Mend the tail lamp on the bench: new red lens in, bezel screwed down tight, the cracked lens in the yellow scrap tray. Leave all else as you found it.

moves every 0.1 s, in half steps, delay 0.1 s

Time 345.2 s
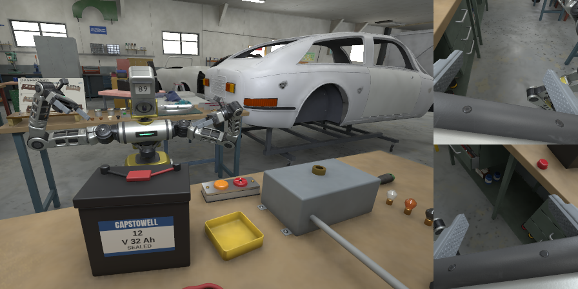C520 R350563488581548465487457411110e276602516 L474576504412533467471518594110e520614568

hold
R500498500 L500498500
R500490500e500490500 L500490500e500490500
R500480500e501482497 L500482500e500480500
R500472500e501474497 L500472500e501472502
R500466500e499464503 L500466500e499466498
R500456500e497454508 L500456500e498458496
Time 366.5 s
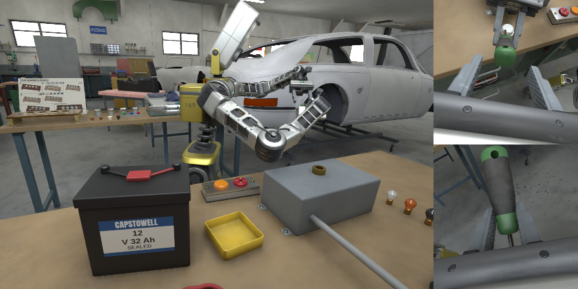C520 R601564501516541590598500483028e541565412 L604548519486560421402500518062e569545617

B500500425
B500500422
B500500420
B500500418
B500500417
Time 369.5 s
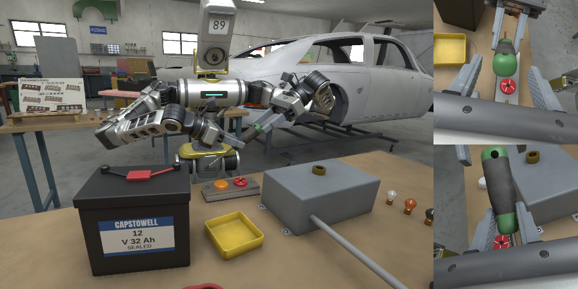C520 R518564410589541521523500403028e410565431 L529553413422560481477500597062e609547480

L460530489
L473520492
L485512496
L495506498
hold
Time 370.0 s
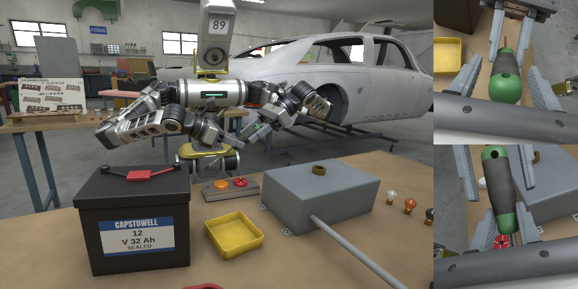C520 R518564410589541521523500403028e410565431 L521559411422560481477500597062e605550475

hold
L500498500500500500460
L500498500500500500460
L500500500500500500460
hold
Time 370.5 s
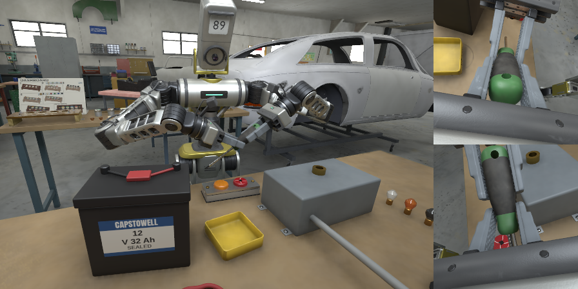C520 R518564410589541521523500403028e410565431 L521559411422560481477500597034e605550475

hold
hold
R500500500500500500533
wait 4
L500498500
hold
hold
hold
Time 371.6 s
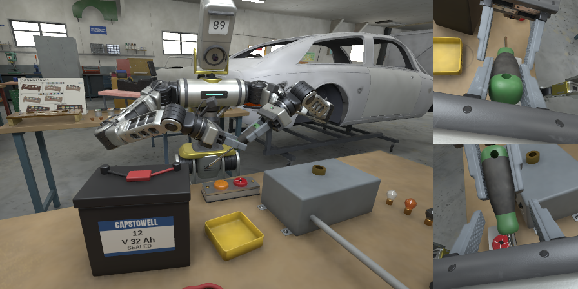C520 R518564410589541521523500403061e410565431 L521559411422560481477500597034e605550475

R495498498 L504500500503500492500
R490496498 L508500503504500481500
R481492496 L513500505508500464500
R476490495 L516500506511502451500
R471490493 L505496506508512448500
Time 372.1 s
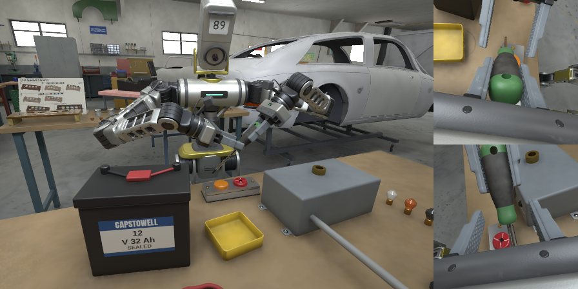C520 R515563409589541521523500403061e408565431 L523559411436575485477500597034e603545472

R469496494500500500504 L487492506502526451500
R465516496499500503500 L461484506498544455500
R460536498498498505507 L440480507493560459500
R454552501499496507500 L431478507490568463500
R453564503499496507507 L428478506489570465500
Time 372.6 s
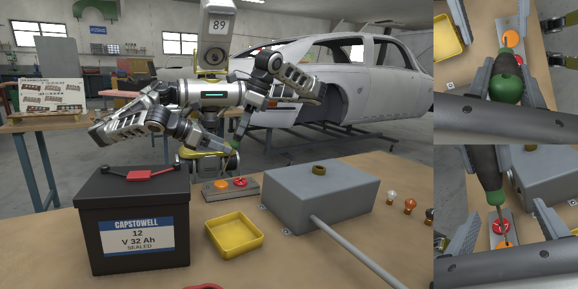C520 R506567408588543522524500403072e402565435 L514556413471596499517506598034e586529457

R453568503497498508500 L430478505490570467500e396446468
R453568503497498508506 L435480502491564469500e400436483
R451568504500496509500 L451482502494548476500e422440497
R452570501500496509506 L468488501495532485500e450456505
R455568502497496508500 Le477478503
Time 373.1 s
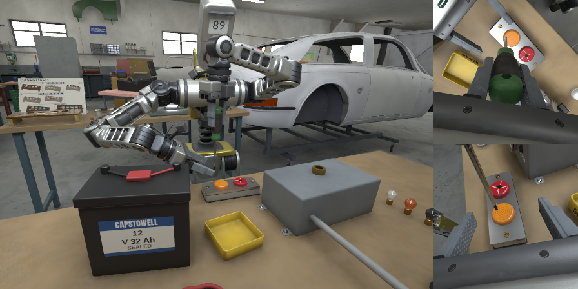C520 R492586409583550524527500404091e394568443 L498550414499600501567500574034e560514450

R458562503497496508500 L497500499500504500500
R468546501 L500500500
R478530501500500504500 L500500500500500500500
R489514500 L500500500
R497504499498500501503
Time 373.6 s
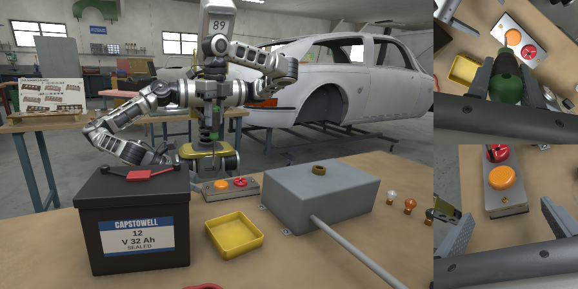C520 R484599410580554524529500404091e389569448 L497550414500600500570500571034e557511451

R500500500500500500500
R500500500
hold
hold
R507506501 L497502499500510500500
R515514504 L497506499500524500500
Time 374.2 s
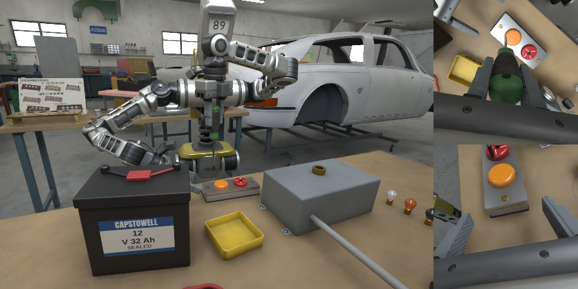C520 R483599410580554524529500404094e389569448 L497550414500600500570500571034e557511451

R526524510 L495512498500542500500
R532532514 L492516497500558500500
R534532513500498500500 L489518496500568500500
R531528510 L489520496500572500500
R520518506 L489520496500574500500
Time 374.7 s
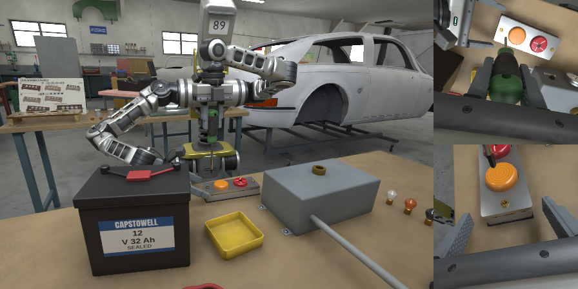C520 R490605412580554525530500405094e393574447 L495554413500600500594500535034e555514449

R512510503 L489520496500574500500
L489518496500572500500
L489516496500566500500
L492512497500548500500
L495508498500530500500
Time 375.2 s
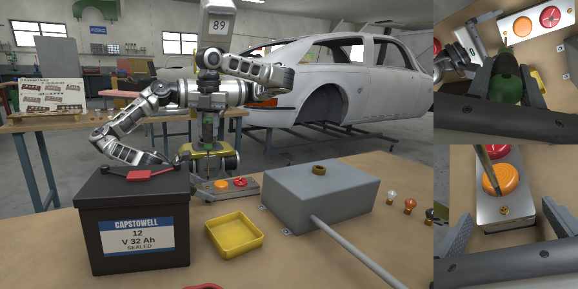C520 R494608413580554525530500405094e395575446 L492559412500600500595500469034e553519448

L497504499500516500500
hold
hold
R500500500500500500466
hold
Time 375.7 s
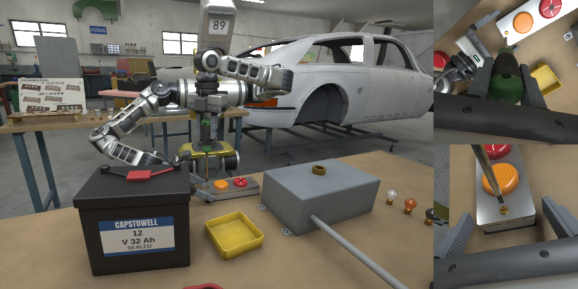C520 R494608413580554525530500405094e395575446 L492560412500600500590500455034e552520448

hold
hold
hold
hold
L504514505
L508528508499500503500
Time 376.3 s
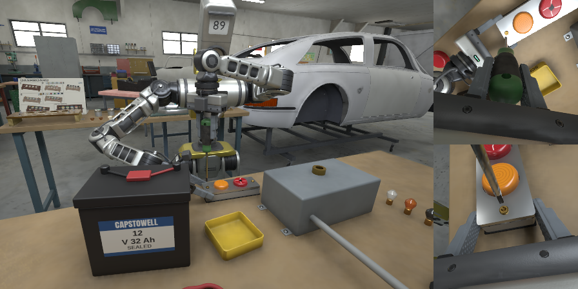C520 R494608413580554525530500405071e395575446 L492560412500600500590500456034e552520448

L506528504
L503518501
L500516500
L500516500500492500500
L500516500500456500500
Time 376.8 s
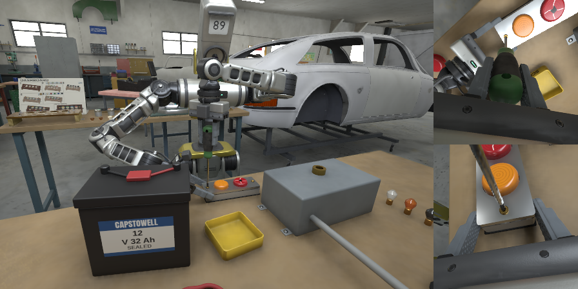C520 R494608413580554525530500405071e395575446 L493565413499600500590501456034e556523447

L500516500502418499500
L502516499502400499500
L502516499502396499500
L502514499500394500500
L503514501502394499500
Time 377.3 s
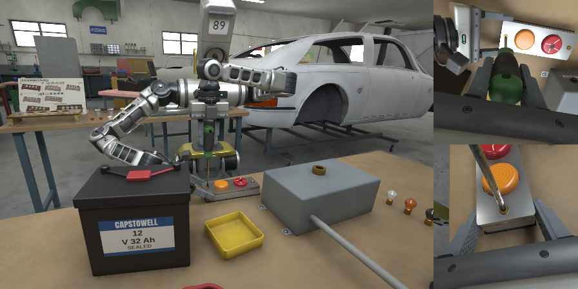C520 R494608413580554525530500405071e395575446 L493566413499600499594501533034e556522447

L503514501502394499500e501490502
L503514501501402497500
L503514501501438497500
L503514501501476497500
hold
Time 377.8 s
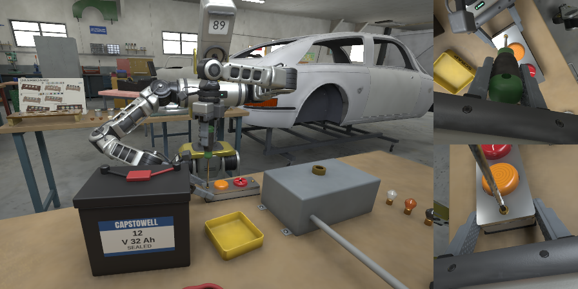C520 R494608413580554525530500405071e395575446 L493566413499600499545502589034e556519448

hold
L503514501503456497500
L503514501503414497500
L501514502503398497500
L502514504503394497500
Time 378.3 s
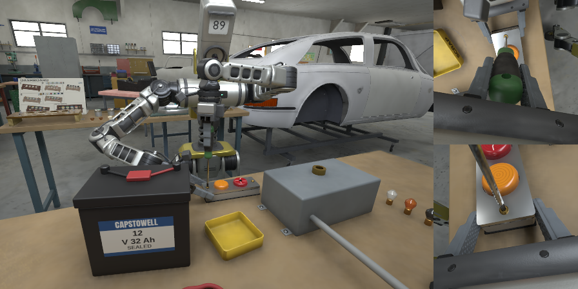C520 R494608413580554525530500405071e395575446 L493566413499600499505501600034e556518448

L502514504504394498500
L502514504504394498500
L502514504504394498500
L500514504504396498500
L499514503504396498500
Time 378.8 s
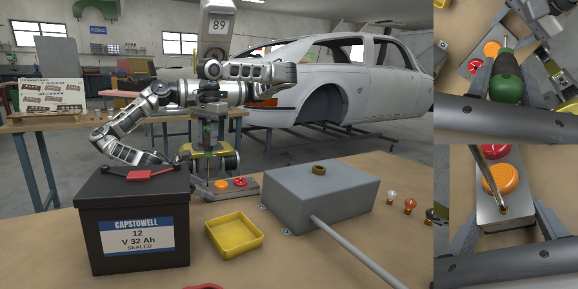C520 R494608413580554525530500405071e395575446 L493565413499600498419500559034e556515449

L499514503504394498500
L499514503504394500500e493486503
L499514503504396500500
L499514503504396500500
L499514503504394500500
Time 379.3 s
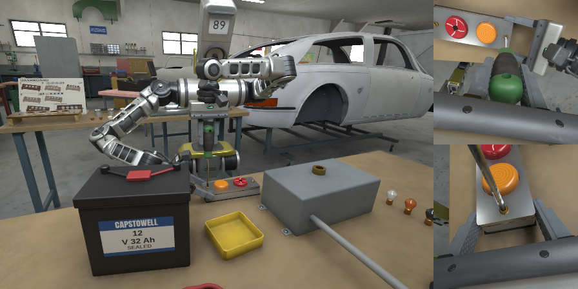C520 R494608413580554525530500405071e395575446 L493565413500600499406500467034e555510451

L499514503504394500500
L499514503503402501500
L499514503503438501500
hold
hold
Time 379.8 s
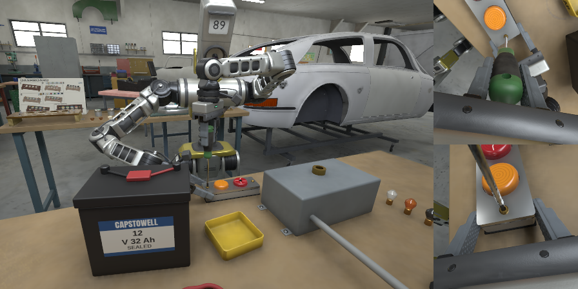C520 R494608413580554525530500405071e395575446 L493565413500600499455499411034e554506452

hold
L499492503
L499472503503506501500
L499470503503544501500
L498484501502584499500
L500494500500600500500
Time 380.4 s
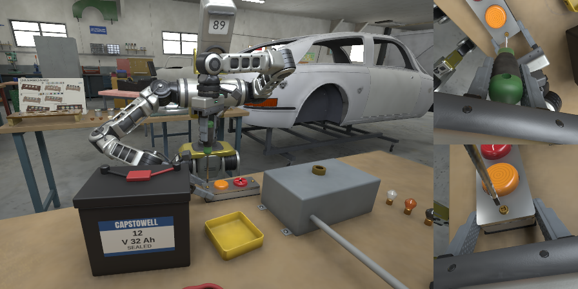C520 R494608413580554525530500405071e395575446 L493561413499600500444500417034e553506453

L500496500500604500500
L502496499498604501500
L500498500500604500500
L500498500500604500500
L500498500500604500500
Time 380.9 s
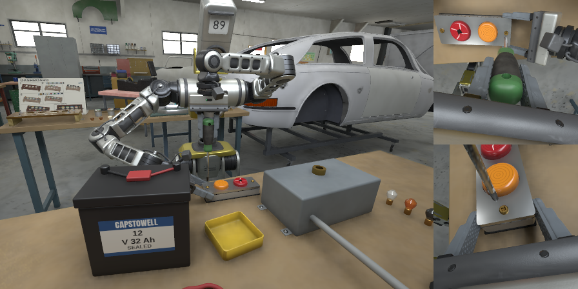C520 R494608413580554525530500405071e395575446 L493560413500600501400500499034e554510451

L502496499500604500500
L502496499500606500500
L501498497500606500500
L499498498500604500500
L499500498500604500500
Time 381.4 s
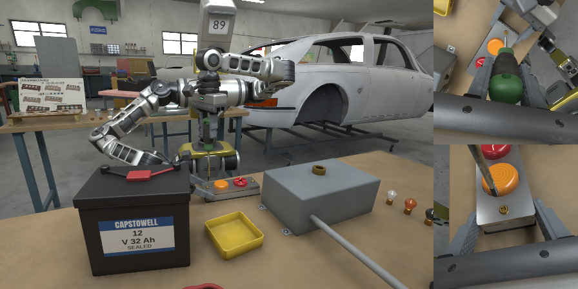C520 R494608413580554525530500405071e395575446 L493559413501600500444500583034e554514449

L499500498500604500500
L499500498500604500500
L499500498500606500500
L501500497500606500500
L499500498500604500500
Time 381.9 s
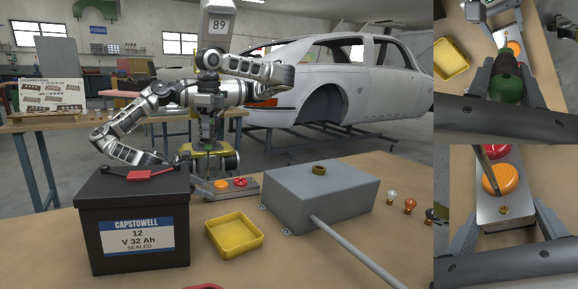C520 R494608413580554525530500405071e395575446 L493559412501600499538500592034e554517448

L499502498500604500500
L499502498500604500500
L497502499500604500500
L497502499500606500500
L499504498500606500500
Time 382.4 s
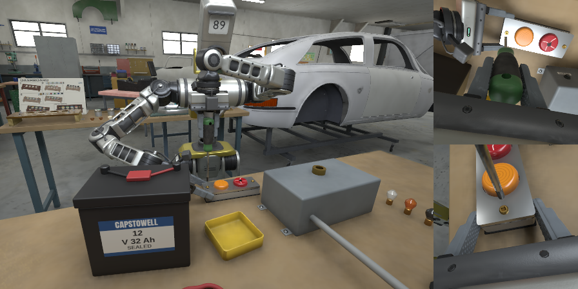C520 R494608413580554525530500405071e395575446 L492559412500600499598501520034e554520448

L499504498500598500500
L500502500500560500500
L500500500500522500500
hold
hold
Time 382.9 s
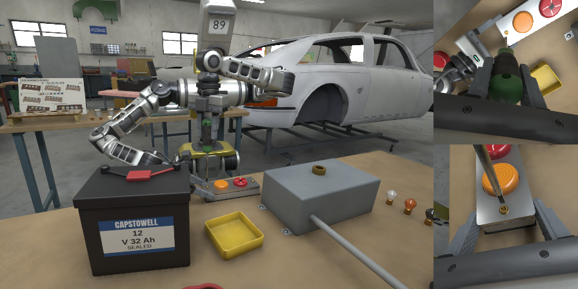C520 R494608413580554525530500405071e395575446 L492560412499600500589501454034e554521447

L502514504
L503528507
L502528505
L501518502
L500516500
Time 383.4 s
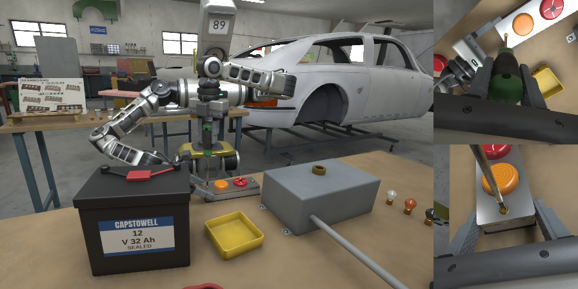C520 R494608413580554525530500405071e395575446 L493564413499600500589501454034e555524447

L500516500500492500500
L500514500500456500500
L502516499500418500500
L502516499502400499500
L502514499502394499500
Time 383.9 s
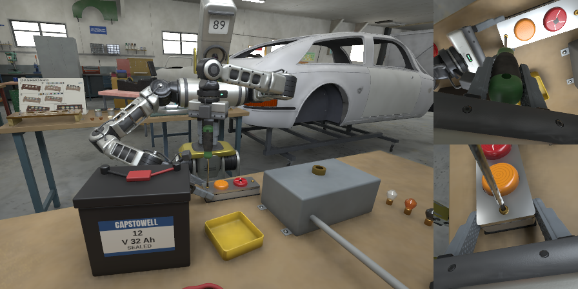C520 R494608413580554525530500405071e395575446 L493565413499600499599500484034e555524447

L502516499502394499500e503492503
L503516501500394500500
L503516501502394499500
L503516501502402499500
L503516501501438497500
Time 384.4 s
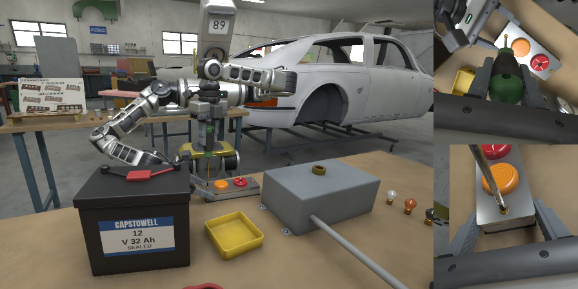C520 R494608413580554525530500405071e395575446 L493565413499600499569502573034e556521448

L503516501501476497500
hold
hold
L503516501503456497500
L503516501504412498500
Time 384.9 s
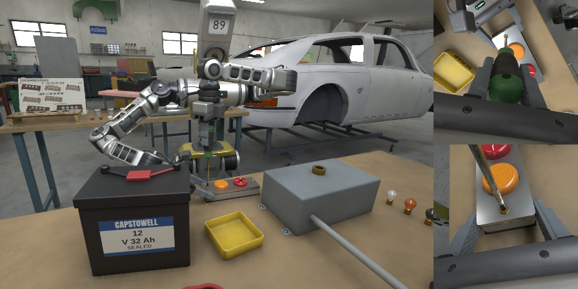C520 R494608413580554525530500405071e395575446 L493565413499600498546502589034e556520448

L503516501504396498500
L502516504503396497500
L502516504503394497500
L502516504504394498500
L502516504504394498500
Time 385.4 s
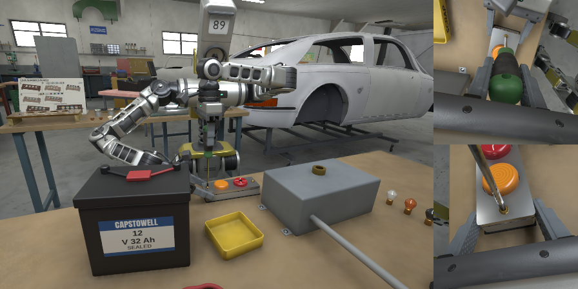C520 R494608413580554525530500405071e395575446 L493565413500600498459501591034e556518448

L499516503504394498500
L499516503504396498500
L499516503504396498500
L499516503504394500500
L499516503504394500500
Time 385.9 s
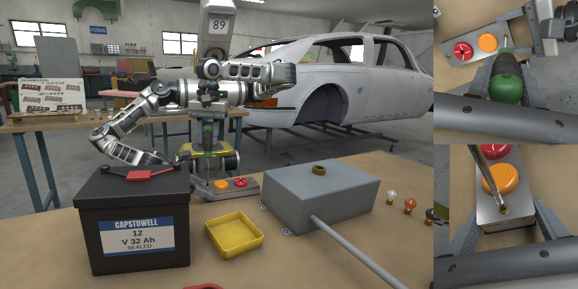C520 R494608413580554525530500405071e395575446 L493565413500600499401500517034e555515449

L499516503504394500500
L499516503504394500500
L499516503503394501500
L498516501503402501500
L498516501503438501500
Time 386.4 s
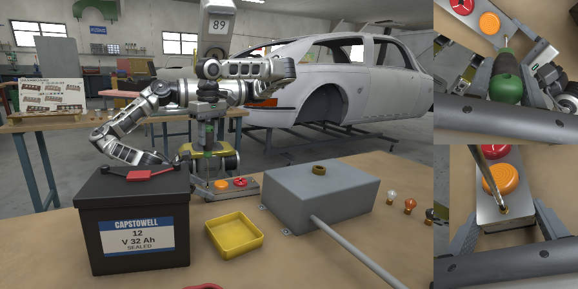C520 R494608413580554525530500405071e395575446 L493565413500600499432499427034e554511450

hold
L499516503503496501500
hold
L499512503
L499492503
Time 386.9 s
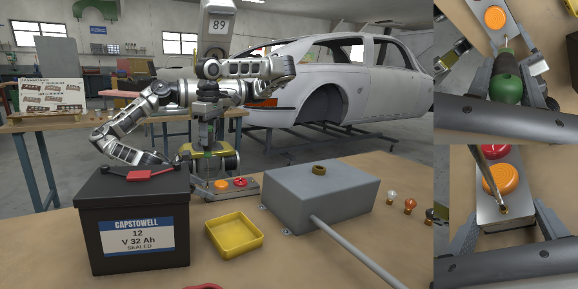C520 R494608413580554525530500405071e395575446 L493565413500600499454499411034e554510451

L499474503503508501500
L499470503503544501500
L500484500500582500500
L500496500500598500500
L500498500500602500500
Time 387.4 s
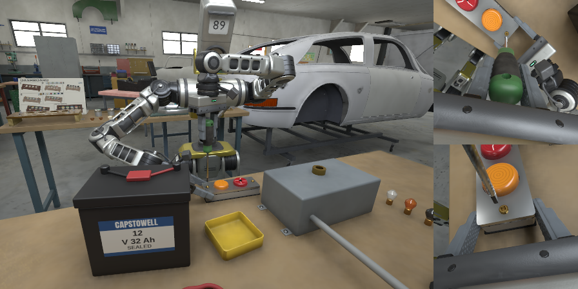C520 R494608413580554525530500405071e395575446 L492561413500600500422500437034e554510451

L500496500500602500500
L502496499500602500500
L500498500500602500500
L502498499500604500500
L500496500500604500500
